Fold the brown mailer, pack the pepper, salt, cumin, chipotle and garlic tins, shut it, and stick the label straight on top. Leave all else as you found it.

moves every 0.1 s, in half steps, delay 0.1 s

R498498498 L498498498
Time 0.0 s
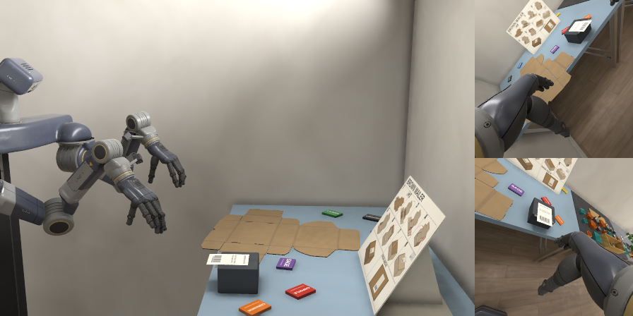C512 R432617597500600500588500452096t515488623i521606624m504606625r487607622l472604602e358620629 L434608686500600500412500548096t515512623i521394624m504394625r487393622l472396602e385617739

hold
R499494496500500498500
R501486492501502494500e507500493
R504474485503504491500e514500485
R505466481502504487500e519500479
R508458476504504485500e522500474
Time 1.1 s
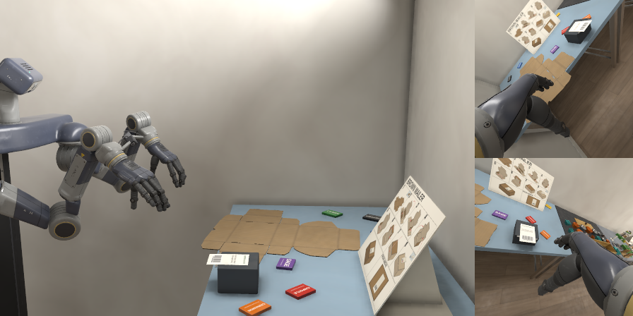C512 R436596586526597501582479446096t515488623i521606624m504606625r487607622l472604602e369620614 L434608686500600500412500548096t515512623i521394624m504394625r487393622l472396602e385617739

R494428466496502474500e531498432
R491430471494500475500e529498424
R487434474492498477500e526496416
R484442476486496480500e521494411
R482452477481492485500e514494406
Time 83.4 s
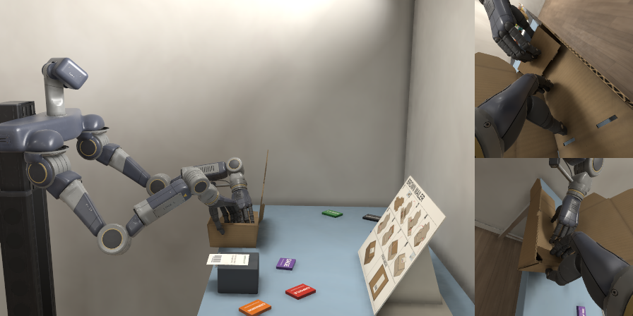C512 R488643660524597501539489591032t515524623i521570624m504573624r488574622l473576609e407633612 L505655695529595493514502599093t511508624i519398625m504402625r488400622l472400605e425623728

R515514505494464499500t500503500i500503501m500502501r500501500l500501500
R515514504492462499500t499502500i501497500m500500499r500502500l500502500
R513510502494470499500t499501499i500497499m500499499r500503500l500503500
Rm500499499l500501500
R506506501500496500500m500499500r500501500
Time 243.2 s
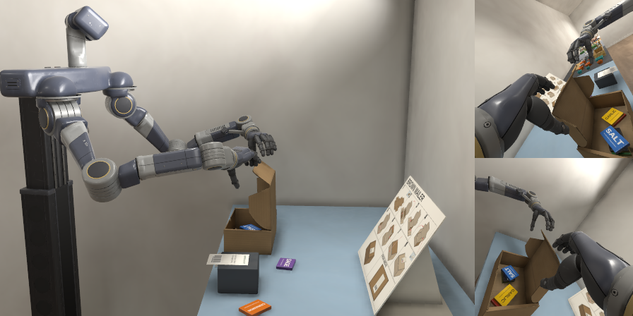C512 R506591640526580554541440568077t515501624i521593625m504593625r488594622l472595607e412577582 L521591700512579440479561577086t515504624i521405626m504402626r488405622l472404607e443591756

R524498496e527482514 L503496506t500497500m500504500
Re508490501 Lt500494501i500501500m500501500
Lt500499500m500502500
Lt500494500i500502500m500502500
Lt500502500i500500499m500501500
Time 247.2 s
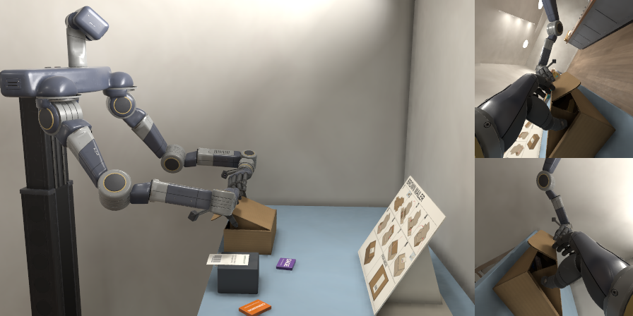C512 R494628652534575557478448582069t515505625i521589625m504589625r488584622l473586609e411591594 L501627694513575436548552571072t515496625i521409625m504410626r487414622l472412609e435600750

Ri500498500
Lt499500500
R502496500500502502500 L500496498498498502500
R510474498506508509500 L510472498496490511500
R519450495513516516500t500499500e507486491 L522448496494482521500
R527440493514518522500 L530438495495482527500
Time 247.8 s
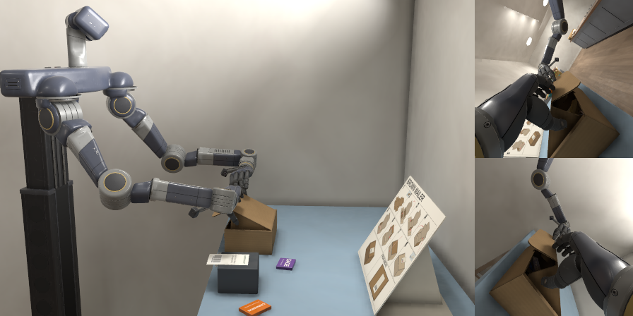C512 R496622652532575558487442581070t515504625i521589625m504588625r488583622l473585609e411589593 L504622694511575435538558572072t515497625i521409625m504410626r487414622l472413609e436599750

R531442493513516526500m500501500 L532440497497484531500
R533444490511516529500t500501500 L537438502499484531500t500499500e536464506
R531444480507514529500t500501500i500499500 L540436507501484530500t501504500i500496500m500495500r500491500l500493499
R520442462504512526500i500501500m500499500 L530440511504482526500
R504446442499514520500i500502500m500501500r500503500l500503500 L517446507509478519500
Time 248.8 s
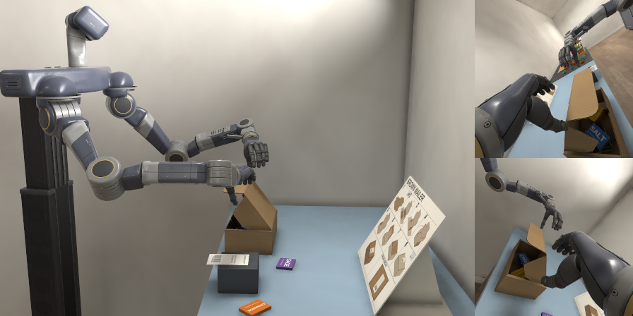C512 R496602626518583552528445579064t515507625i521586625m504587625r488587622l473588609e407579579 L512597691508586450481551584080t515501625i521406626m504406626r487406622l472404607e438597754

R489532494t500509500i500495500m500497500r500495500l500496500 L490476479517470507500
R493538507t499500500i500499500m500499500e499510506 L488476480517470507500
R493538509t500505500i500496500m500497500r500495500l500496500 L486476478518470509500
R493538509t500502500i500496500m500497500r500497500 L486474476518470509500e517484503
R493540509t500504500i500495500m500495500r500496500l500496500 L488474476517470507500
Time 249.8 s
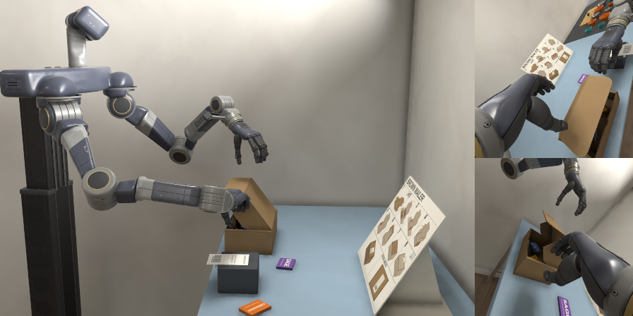C512 R494624628519584551528446579042t515519625i521575625m504576625r488574622l473577609e404588584 L508588678512599487429517569080t515500625i521406626m504406626r487406622l472404607e446590750

R493538509t500505500i500495500m500495500r500495500l500496500e506506511 L499506458506466513500
R493538509t500503500l500497500e508504511 L500508455506466511500
R495536507500500500500m500496500e508506513 L500508453506466511500
R495520505t500504500i500498500m500499500 L500508455506466511500
R496504503t500499500i501500500 L500508455506466511500
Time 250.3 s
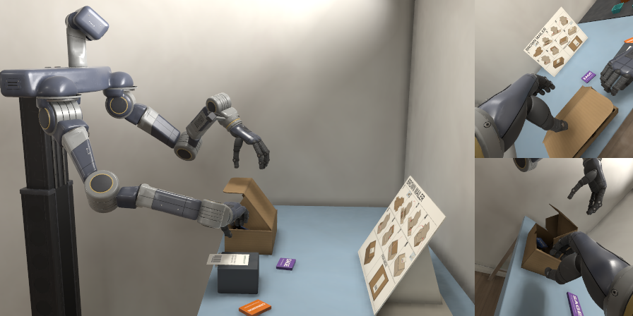C512 R493633630518584551528445579030t515525624i521570625m504571625r488570622l473572609e405590586 L509590665503600496410505543080t515500625i521406626m504406626r487406622l472404607e452584737

Rt500499500i500499500m500499500 L500508455506466511500
L500508455506466511500
L500508455506468511500
L499508460506470511500
L498504476503480506500
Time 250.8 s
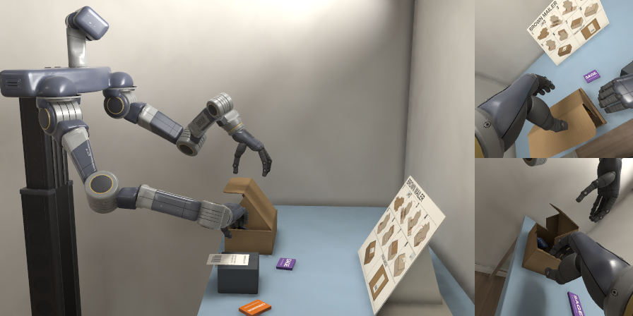C512 R493633630518584551528446579030t515524624i521569625m504570625r488570622l473572609e404590586 L509593653492600501401492513080t515500625i521406626m504406626r487406622l472404607e456576720

Ri500501500
L499498504500500500500
hold
hold
hold
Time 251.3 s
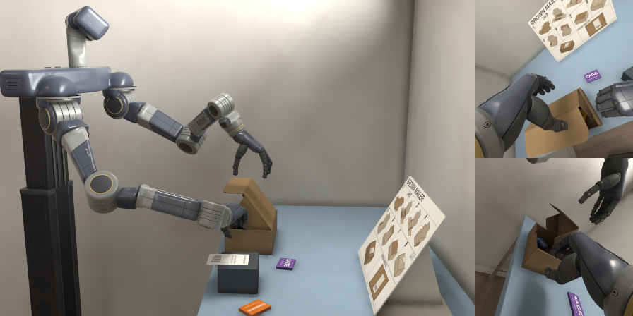C512 R493633630518584551528446579030t515524624i521570625m504570625r488570622l473572609e404590586 L509593652491600501401491510080t515500625i521406626m504406626r487406622l472404607e456575718

hold
L496498503
R496496503
hold
hold
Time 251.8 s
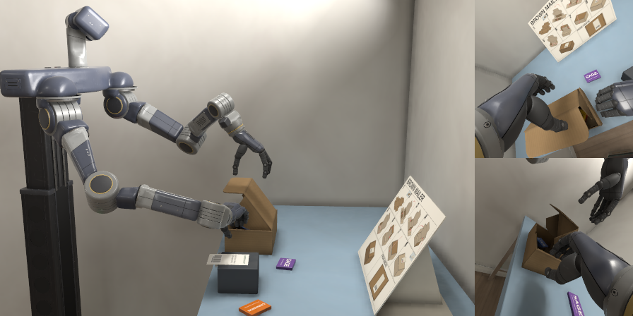C512 R493633630518584551528446579030t515524624i521570625m504570625r488570622l473572609e404590586 L509593652491600501401491510080t515500625i521406626m504406626r487406622l472404607e456575718

R498498502
hold
R500502512500502500500
R501510530500508500500
R501518540500510500500 L490512504e499504508
R500520533500508500500 L477536508
R499522520 L469554509
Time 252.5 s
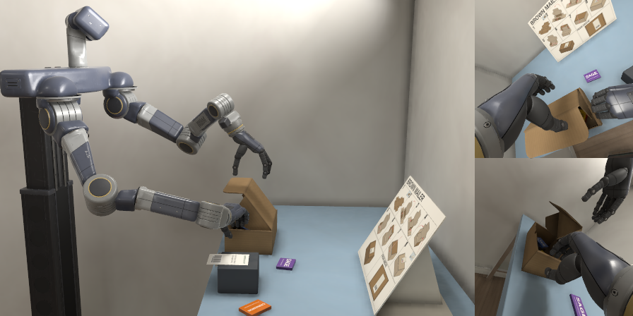C512 R494636636521584550532446577030t515524624i521570625m504570625r488570622l473572609e402593589 L507595653492600501401491510080t515500625i521406626m504406626r487406622l472404607e455577720

R500522510500502500500 L467558510500500498500
R498518502 L469556507499500496500
L471552507499500494500
Ri500499500m499498501 L475548506498500490500
L479544506498500486500
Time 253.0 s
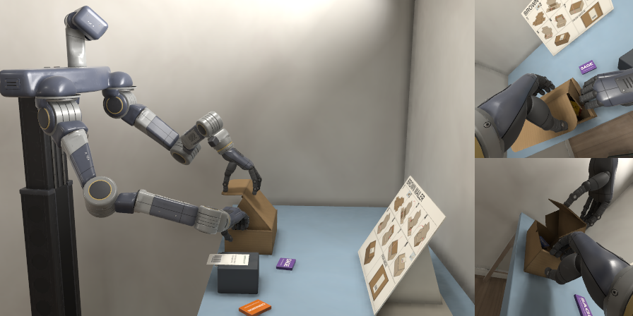C512 R494638637522583551533444576032t515524624i521570625m504572625r488570622l473572609e403594590 L499610654496600501401496510080t515501625i521406626m504406626r487406622l472404607e448589725

Rm499497501 L483538505496500478500
Rm499496501 L489532504495498470500e471534529
Ri500498500 L498530502495500470500e474528525
L514530500496500476500
Rm500496501 L526532498498500486500
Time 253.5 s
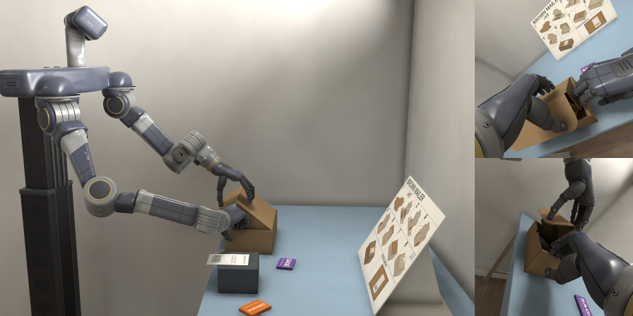C512 R493638637523583551533444576031t515524624i521569625m504571625r488570622l473572609e403594590 L497619655518598497402518510082t515502624i521406626m504406626r487406622l472404607e440598732

Rm500496501 L532532497500500500500t500497500
Rm500496501 L530528497501500506500t500496500
L524528498501500504500t500494500
Rm500496500 L508528501499500496500
L490524504498500486500t500494501
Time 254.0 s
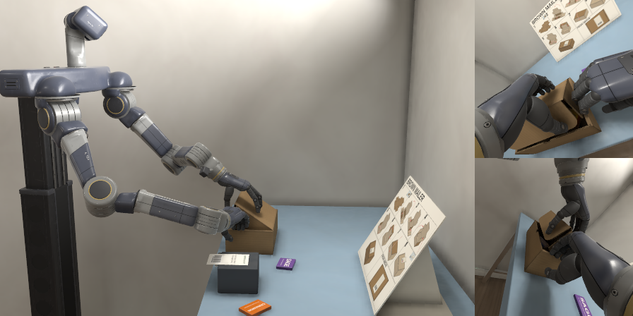C512 R494638637523583551533444576031t515524624i521569626m504570626r488570622l473572609e403594590 L504627654518598497402519510082t514503624i521406626m504406626r487406622l472404607e440599731

L481522505498500488500
Rm500495499 L483520505500500498500t501495501
Ri501499500 L488514502501500504500
Lm500503500
Li500502500m500504500
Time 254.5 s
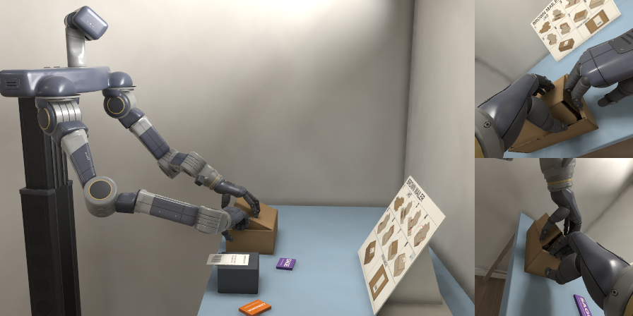C512 R494638637523583551533444576031t515524624i521569626m504570626r488570622l473572609e403594590 L501631654523597496403524510082t515500624i521404625m504403625r487405622l472404607e437602732

Li501503500
Rm501494499 L496506503m500505500
Ri500499499 L490508504501502504500t501499501i500501501m500503501r500498500l500498499
L477508508503510504500t501500501
Rm500494498 L466512512502512502500t500503501i500499501m500501501r500496500l500497498
Ri499499500 L459516511t500505500i500500501e481514518
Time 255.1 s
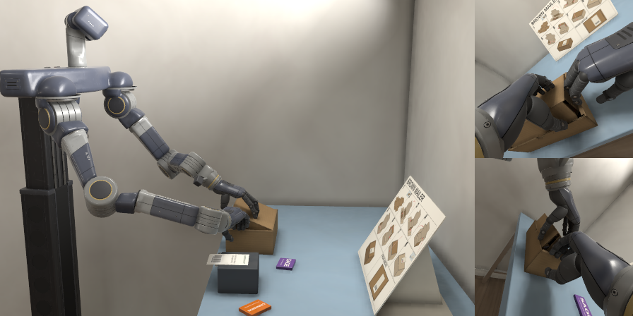C512 R494638637523583551533444576030t515524624i522569625m504570626r488570622l473572609e403594590 L499632655523597496404524514084t516500625i521402625m504401625r487403622l473404606e434604735

L459518507
L462520505t500502499
Rm501494499 L465524506m500504500
L468526505
L476520504i500501500m500504500
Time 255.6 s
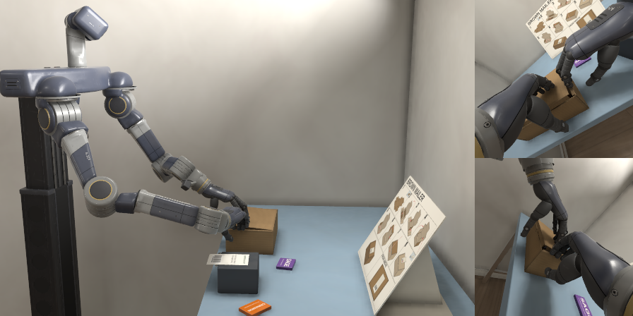C512 R494638637523583551533444576031t515524624i521570625m504570625r488570622l473572609e403594590 L489637657523597496404524516089t515505625i521401626m504400625r487401622l473404607e427608738

L486510502
Rm501493498 Li500500499
Lm499505500
R498498500i500498501 L499484508
R503472495 L501446520
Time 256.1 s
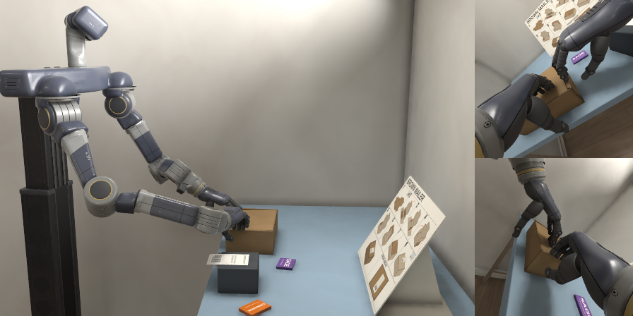C512 R494638637522583551533444576029t515524624i521570625m505567624r488569622l473572609e403594590 L487638657523597496404524516089t515505624i521402625m504401625r487401622l473404607e426609738

R501444484m500502501e500478474 L503418532m500500501e519488515
R490430463i500500499m499505502 L502418544500502498500m501497500e512488524
R477426447i500501499 L498432561499506494500e486500539
R469426438 L497450578498508490500e456514552
R475444451m500501500 L499462587498510488500m500499500e435520556
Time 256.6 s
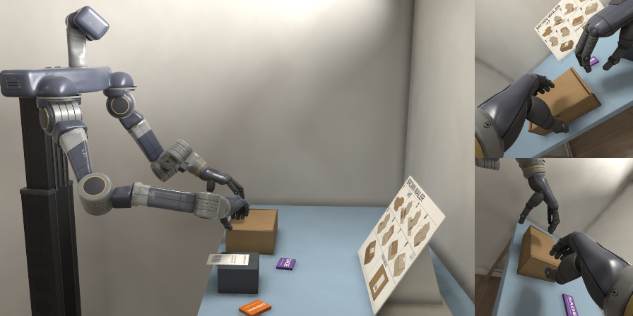C512 R492623628522584550534446577029t515524624i521568625m504568625r488570622l473572609e398589580 L488620669525597495405526519089t515505624i521402625m504402625r487401622l473404607e423609747

R488472478m500501500 L502464591496510489500e423520550
L502464593496510489500e420516542
L502466595498510488500e423510538
L502466595498510488500e432502538
L500464593498510488500e441494545
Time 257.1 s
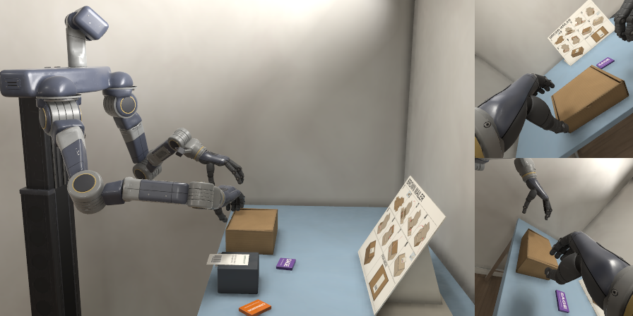C512 R490618623521584550534446577030t515524624i521569625m504569625r488570622l473572609e397588579 L489610693535593489411537527089t515505624i521402625m504401625r487401622l473404607e402612759

L498472573498506490500e460488541
L498488537499502496500e483492521
L500498510
hold
R498500500
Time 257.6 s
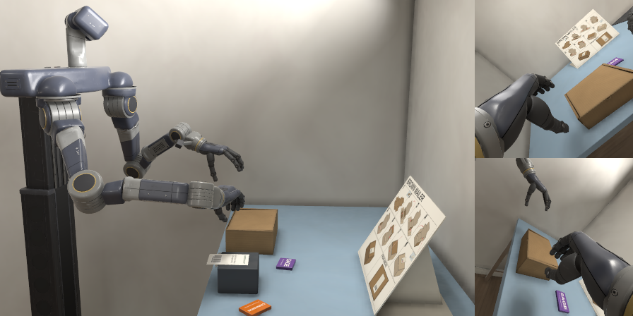C512 R490618623521584550534446577030t515524624i521569625m504569625r488570622l473572609e397588579 L490605705540591486415542530089t515505624i521402625m504401625r487401622l473404607e397611765

hold
Ri500501500
Rt500496501i500506502m500502500r500499499
Rt500485502i501514503m500511502r500488493l501494498
Rt500476501i502526501m501524502r501476477l504479489
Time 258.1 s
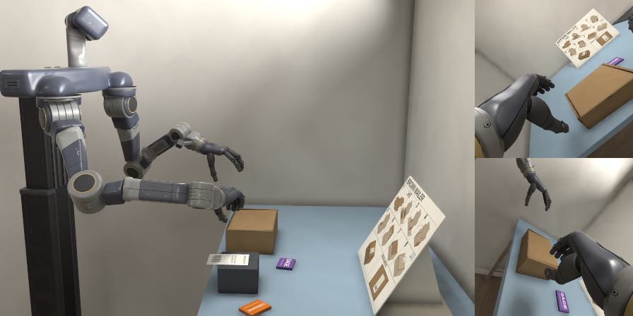C512 R490618623521584550534446577041t515519626i521576627m504573626r488565620l473570609e397588579 L490605705540591486414542530089t515505624i521402625m504401625r487401622l473404607e397611765

Rt500470498i502526498m502531500r502473458l507467469
Rt500478497i502518497m502524498r503485455l504476460
Ri501511497m502513497r501496474l501491465
Rm501505499r500500492l500500482
Rr500500498
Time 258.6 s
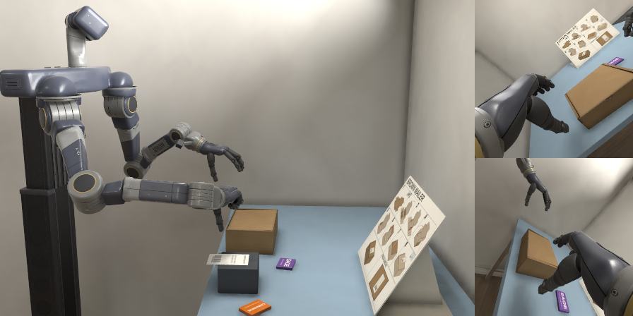C512 R490618623521584550534446577096t515489623i524605624m506606625r490539570l478539562e397588579 L490605705540591486414542530089t515505624i521402625m504401625r487401622l473404607e397611765

R498498500496498499500i500498501m500499500r500501496l501500498
R494498499477494494500t500505501i500495501m500496500l500500498
R492498499458488489500t500502501m500497500l500500499
R490498500447484489500t500503501i500499500m500499500
R490498500445484489500t500508502i500501500m500498501r500500499
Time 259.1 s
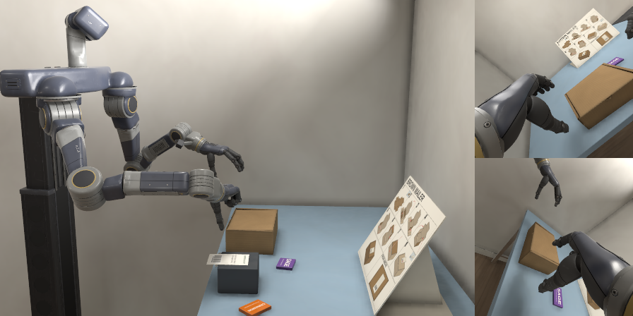C512 R489618622524593528524467591094t515491624i523597627m506603625r490540566l479539559e398583575 L490605705540591486414542530089t515505624i521402625m504401625r487401622l473404607e397611765

R490500500447484489500t500504501i500503499m500497500r499500500e514452477
R490502500447484489500t500503500i500502499m500496500e515450479
R487500498447484489500i500500499m500497499e518452485
R488500500447484489500t500501499i500498499m500496500e521454490
R488502500447484489500t500502500i500497500m500495500r501500500e523454494
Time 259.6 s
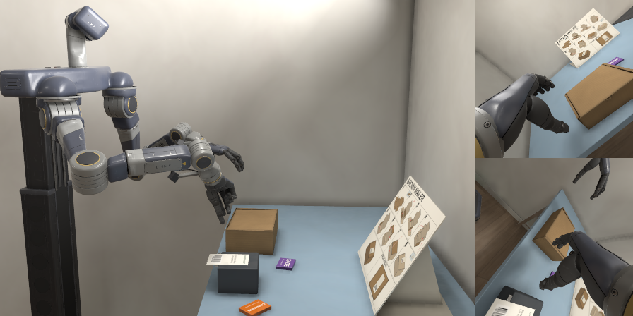C512 R487618620533593484508514599086t515497625i523598626m506598625r489540566l479539559e401570570 L490605705540591486414542530089t515505624i521402625m504401625r487401622l473404607e397611765

R490504500447484489500t500503500i500496500m500495500e526456500
R489504498447484489500t500504500i500495500m500495500e529454503
R487504496447482489500m500495500
R484508491449482488500t500503500i501496500m500495500
R481510483451480488500t500503500i501496500m500495500
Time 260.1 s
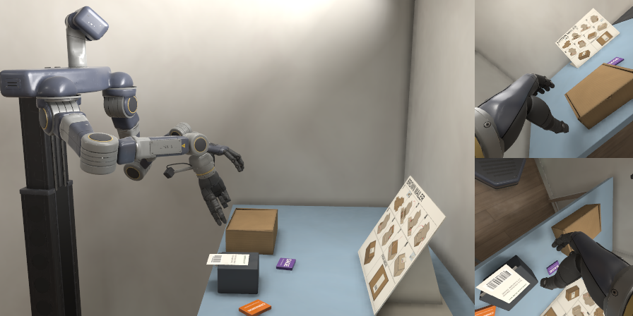C512 R484619617547571448497560580074t515502625i523592626m506590625r490540566l479539559e409558571 L490605705540591486414542530089t515505624i521402625m504401625r487401622l473404607e397611765

R474514466462466492500t500503500i500496500m500495500
R467516453473454499500t500507500i500496500m500495500e465480472
R462520442478450502500t500503500i500496500m500496500e449480464
R459522438478448502500t500506500i500496500m500495500e443476463
R459522438478448504500t500503500i500496500m500496500e439478466
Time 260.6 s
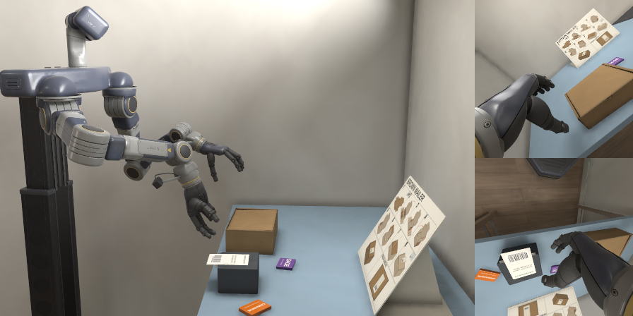C512 R477624605570555455472580554061t515508625i524585626m506583625r490540566l479539559e399552564 L490605705540591486414542530089t515505624i521402625m504401625r487401622l473404607e397611765

R463520439478448504500t500507500i500495500m500495500e442476471
R468518445478448502500t500503500i500495500e447474477
R472516446478448502500t500506500i500492500m500493500e456470483
R477512449478448502500t500511500i500489500m500495500
R480510455478450502500i500495500m500495500
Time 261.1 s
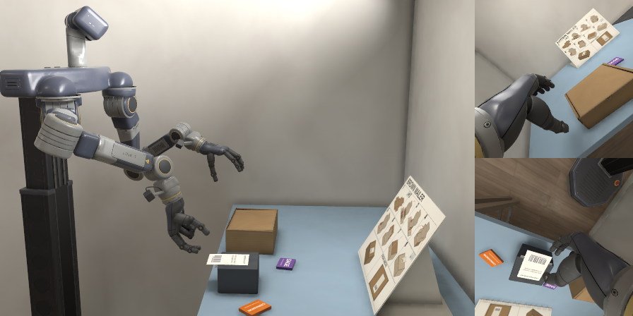C512 R469629590585550483453586517042t515518625i524574626m506574625r490540566l479539559e385545558 L490605705540591486414542530089t515505624i521402625m504401625r487401622l473404607e397611765

R487506474486468502500t500504500i500495500m500495500
Rt500501500m500499500
Rt500508498i499494499m500496499r500500499l500501499
Rt500505499i500498499m500498499r499500500l500501500
Rt499500500i500501500m500499500l500500501
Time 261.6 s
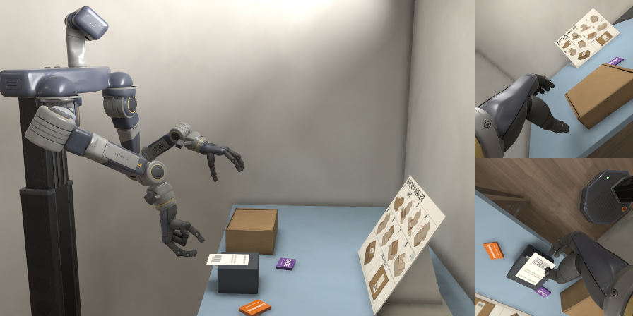C512 R468630587586550492450587504025t515528624i523567625m506569625r490540565l479539559e383542557 L490605705540591486414542530089t515505624i521402625m504401625r487401622l473404607e397611765

Rt500497501r500500501
R502508502
R513524502t500499500
R518534501
R520536501500498500500
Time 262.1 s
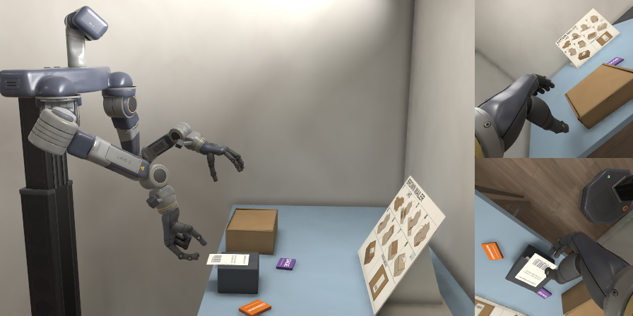C512 R470634587586550492450586505030t515525624i524569625m506569625r490540566l478539560e385546558 L490605705540591486414542530089t515505624i521402625m504401625r487401622l473404607e397611765

R520528501
R522514498
R522504500
R522498500
R518498499
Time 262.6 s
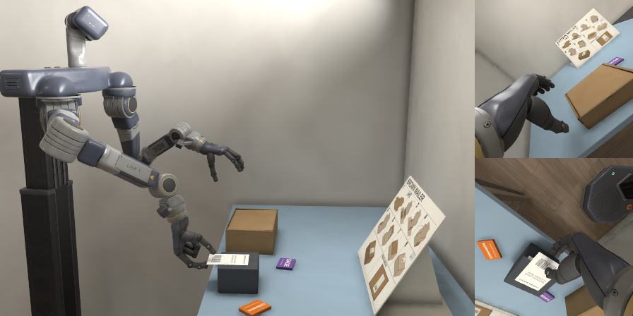C512 R477638586586550493450587504030t515524624i524569625m506569625r490540566l478539560e391549560 L490605705540591486414542530089t515505624i521402625m504401625r487401622l473404607e397611765

R508498501
hold
hold
Rt500505500i500495500m500495500
hold
Rt500505500i500495500m500495500
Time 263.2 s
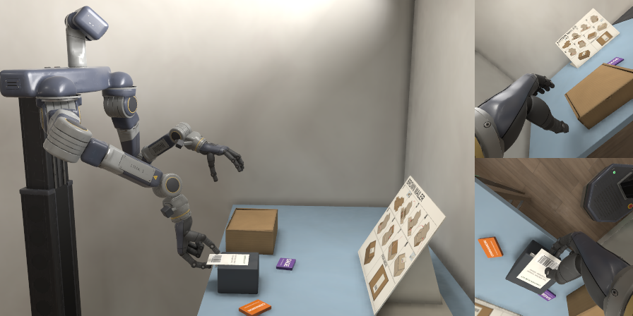C512 R478638586586550493450587504025t515527624i524567625m506567625r490540566l478539560e392549560 L490605705540591486414542530089t515505624i521402625m504401625r487401622l473404607e397611765

Rt500504500i500495500m500495500
Rt500504500i500495500m500495500
Rt500504500i500495500m500495500
Rt500504500i500495500m500495500
Rt500504500i500495500m500495500
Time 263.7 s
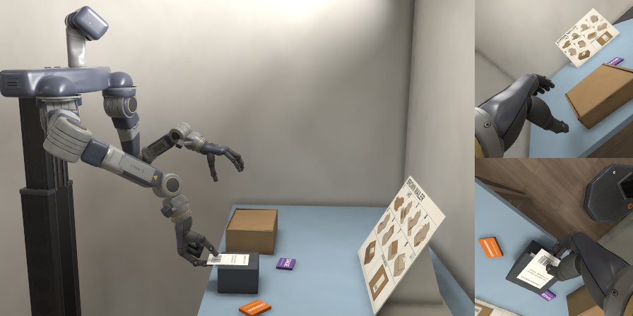C512 R478638586586550493450587504011t515533624i524559626m506559625r490540566l478539560e392549560 L490605705540591486414542530089t515505624i521402625m504401625r487401622l473404607e397611765

Rt500505500i500494500m500495500
Rt500505500i500494500m500495500
Rt500505500m500496500
Rt500502500m500499500
Rt500507497i499496498m500497498r500500499l500500499
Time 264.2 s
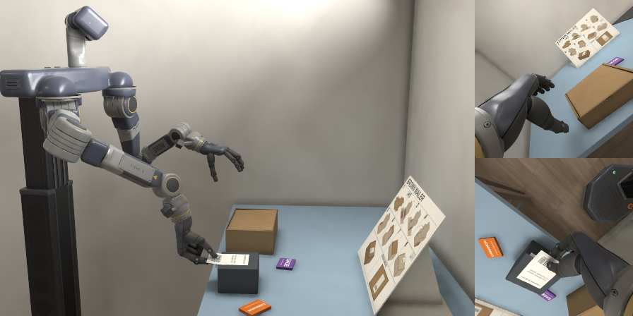C512 R478638586586550493450587504000t515538625i524552626m506552626r490540566l478539560e391549560 L490605705540591486414542530089t515505624i521402625m504401625r487401622l473404607e397611765

Rt501513495i498493497m500495497r500500497l501500497
Rt502517493i498492497m499492496
Rm499493496r500500497l501501497
Rt502517494i498492497r500500497l501500497
Rr500500497l501500498
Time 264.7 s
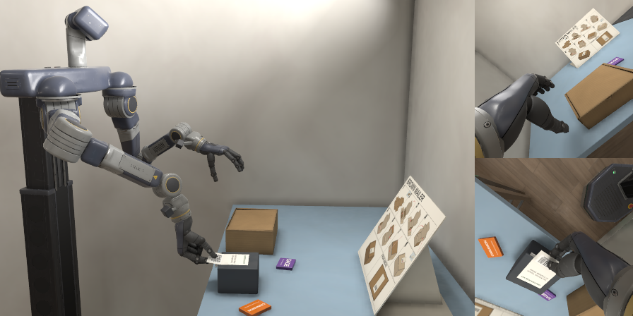C512 R478638586586550493450587504000t515540624i524551626m506551625r490540563l479540556e391549560 L490605705540591486414542530089t515505624i521402625m504401625r487401622l473404607e397611765

R498494500r500500497l500500498
R500482500r500500497l500500498
R502472500
R504468499r500501497l500501498
R504468501
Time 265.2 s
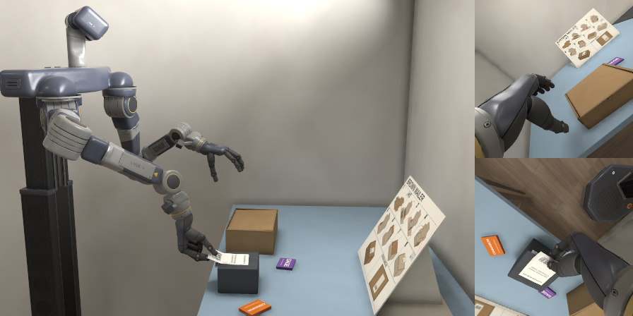C512 R479634586586550493450586504000t515540624i524551626m506551625r491540559l479539553e391546560 L490605705540591486414542530089t515505624i521402625m504401625r487401622l473404607e397611765

R504470501
R506470501r499501499l500501499
R508470501
R506470501e507480503
R506470501i497492496m500494497r500502499l500501500
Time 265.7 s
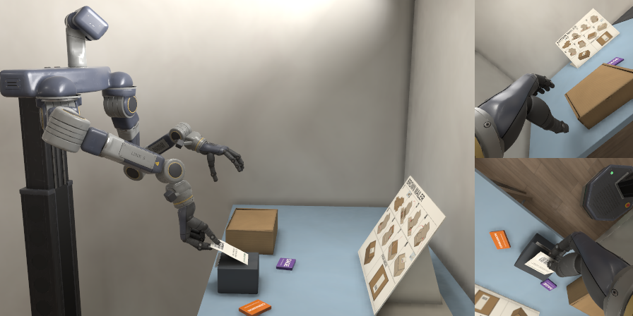C512 R481626586586550493450586504000t515540624i524551626m506551625r490542556l478541551e391542560 L490605705540591486414542530089t515505624i521402625m504401625r487401622l473404607e397611765

R508470501
R506472501
R504470499
R502470500
R500470502
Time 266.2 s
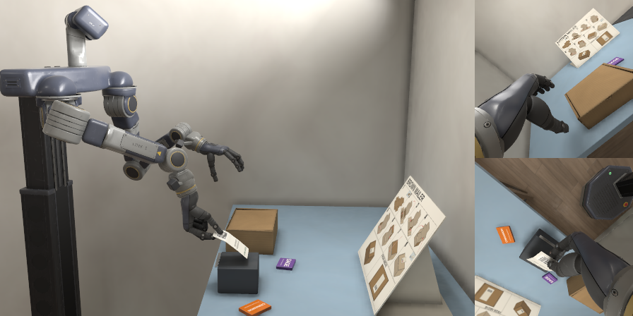C512 R483618586586550493450586504000t515541624i523551625m507551625r490543556l478542551e391537560 L490605705540591486414542530089t515505624i521402625m504401625r487401622l473404607e396611765

R498470502
R498476500
hold
hold
hold
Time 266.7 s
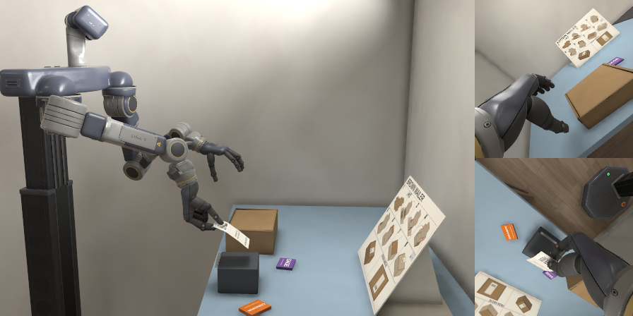C512 R483613586586550493450586504000t515541624i523551625m507551625r490543556l478542551e390535560 L490605705540591486414542530089t515505624i521402625m504401625r487401622l473404607e396611765

R507496531e524494510 L517480491505508503500t500497500i500503500m500501500r500502500l499498499e565474535
R515494560500502500500e544492519 L537458477507516507500t500492501i500505501m500502500e621446554
R520494578e555496525 L548446471510522508500t500499500i500502500m500501500r500504500l499500500e637428543
R523496587500502500500e560500530 L551444469512524508500t500494501i500504501m500503500e626418527
R524494591e566502539 L547454467512526508500t500498499i500503500m500505500r500504500l499501500e606420514
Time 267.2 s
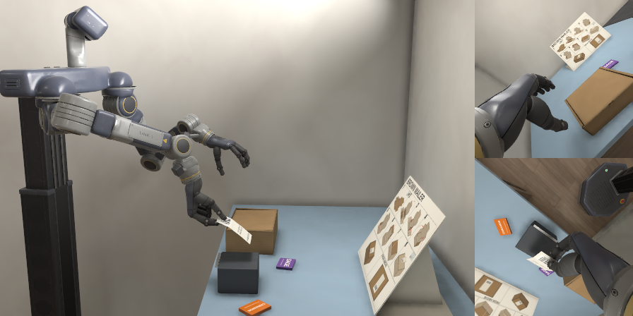C512 R487612599586550492450586505000t515541624i523551625m507551625r490543556l478542551e402534565 L498597700533594488417535543082t515501625i521405625m504402625r487404622l473406607e424596774

R524492591500502500500e569504545 L536486475512528510500m500505500
R528490591e567506549 L523524490512528510500t500499500m500501500r500505500l500501500
R532492592502502500500e566508555 L514560502512528510500t499499500m500502500r500502500
R536492591e566506564 L509580507514528510500t499495500i500504500m500505500r500505500l499501500
R536494591500502500500 L511578506514528510500t500496500
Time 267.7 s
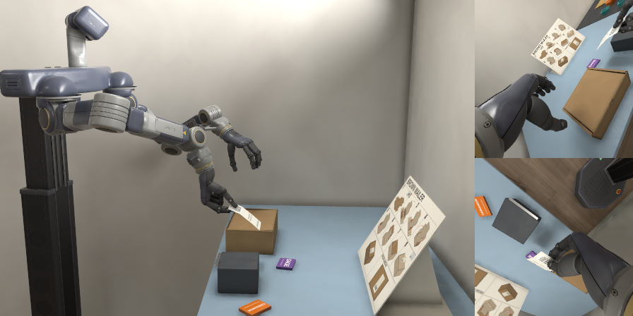C512 R496611623586550490450586506000t515541624i523551625m507551625r490543556l478542551e420535579 L506602696520598492429520567074t515497625i521409626m504408625r487409622l474412609e433587775

R534494590500502498500 L516562499514530510500t500496500i500504500m500505500r500505500l499501500
R529500588500502498500 L520538488514530512500t500497500i500504500m500505500l499499499
R524506589500502500500e548516577 L525516481514528512500t500495500i500502500m500501500r500504500l499500499
R518514592502502500500e542516580 L528502477514528510500t500499500m500501500r500502500l499497499
R514516593e536522581 L530498474514530510500t500496500i500504500m500505500r500505500l499497498
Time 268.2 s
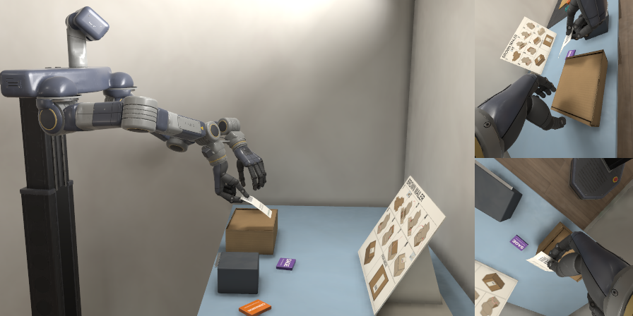C512 R505611649586550488450586507000t515541624i523551625m507551625r490543556l478542551e434539600 L512614695509600502449503586061t515490625i521415626m504414625r487416622l473418611e444580769

R514518593500502500500t502516493i499492497e531526586 L530496474514530510500t500496500m500505500l499496498
R511514577e523522577 L532494474514528510500i500504500m500505500l499497498
R503506540e511510543 L532494474514528512500t500497500m500501500l499501498
L530496473514530512500t500490499i500505500m500503500
R497498494 L530496473514530510500t500499500i500501500m500501500l499498498
